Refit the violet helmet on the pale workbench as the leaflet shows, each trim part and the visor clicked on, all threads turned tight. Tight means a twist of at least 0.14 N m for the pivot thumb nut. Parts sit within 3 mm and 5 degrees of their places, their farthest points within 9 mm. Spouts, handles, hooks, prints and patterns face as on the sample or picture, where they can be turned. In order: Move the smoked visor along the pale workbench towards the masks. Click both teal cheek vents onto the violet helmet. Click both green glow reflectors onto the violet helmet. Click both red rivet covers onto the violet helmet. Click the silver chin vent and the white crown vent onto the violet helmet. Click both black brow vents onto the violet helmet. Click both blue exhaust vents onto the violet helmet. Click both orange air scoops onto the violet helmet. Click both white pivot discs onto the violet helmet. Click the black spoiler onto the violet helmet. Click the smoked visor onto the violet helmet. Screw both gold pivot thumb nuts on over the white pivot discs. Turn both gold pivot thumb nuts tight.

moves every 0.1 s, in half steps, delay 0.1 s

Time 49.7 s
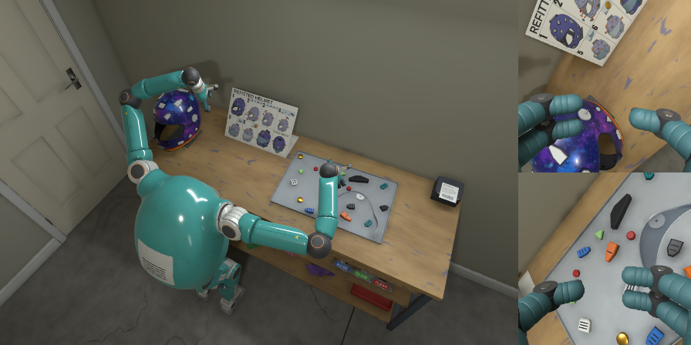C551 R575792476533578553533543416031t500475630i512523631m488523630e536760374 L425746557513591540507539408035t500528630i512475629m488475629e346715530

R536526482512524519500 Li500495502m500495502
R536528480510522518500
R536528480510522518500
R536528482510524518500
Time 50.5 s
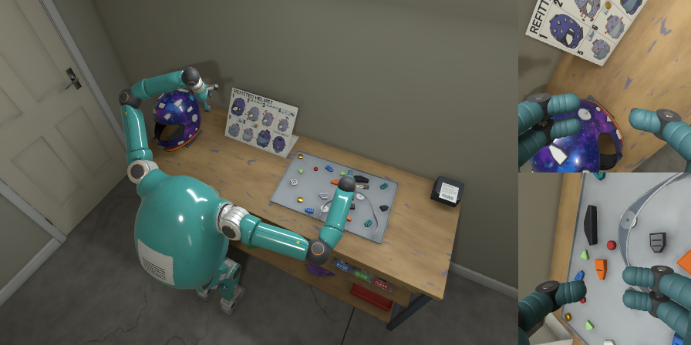C551 R590805468530578554489559420030t500476629i512523631m488523630e536770372 L425746557513591540507539408041t500530629i512471631m488471631e346715530

R536532487508522518500
R533530492507520515500
R528526495506516513500
R518522498505510509500
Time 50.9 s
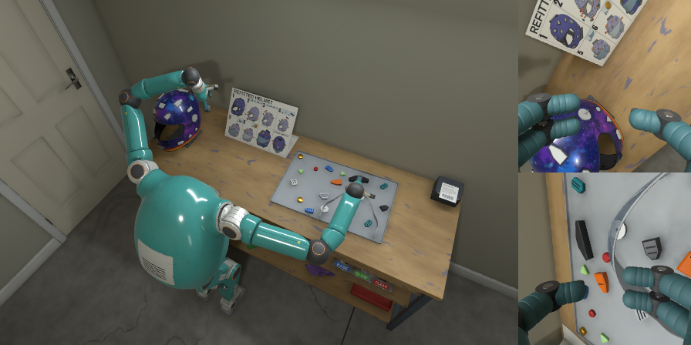C551 R597811466528579555471562427030t500476629i512523631m488523630e536773374 L425746557513591540507539408041t500530629i512471631m488471631e346715530

R511518503
R507510502500502500500
hold
hold
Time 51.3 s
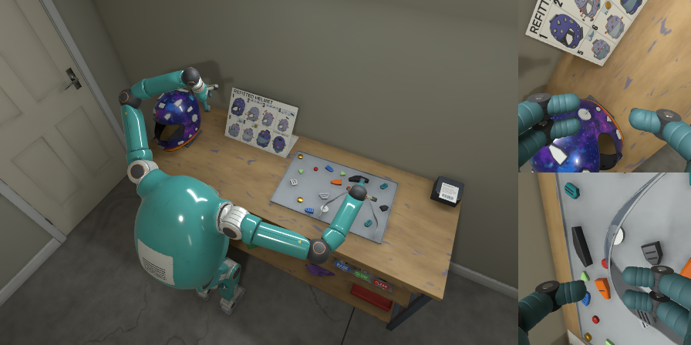C551 R600814466528579555465562430030t500476629i512523631m488523630e537775376 L425746557513591540507539408041t500530629i512471631m488471631e346715530

hold
R502512506498498501500
R504526513497496499500
R506532519497494499500
R508532518497496499500
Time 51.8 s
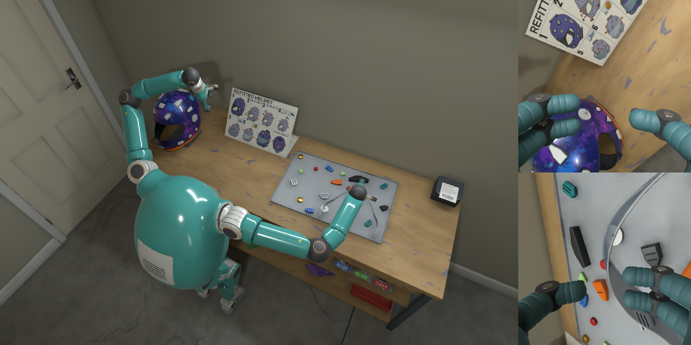C551 R601817467527579555466561428030t500476629i512523631m488523630e537777377 L425746557513591540507539408041t500530629i512471631m488471631e346715530

R508530518
R507528517500498500500
R507522515
R506518511
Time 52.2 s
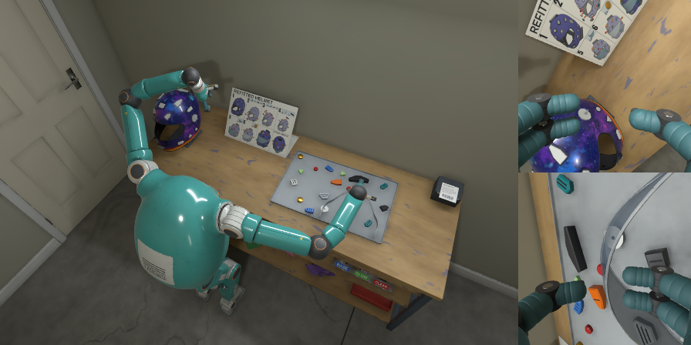C551 R602823471526580554468560427030t500476629i512523631m488523630e539781382 L425746557512591540507539408041t500530629i512471631m488471631e346715530

R502512508
R501508504
hold
hold
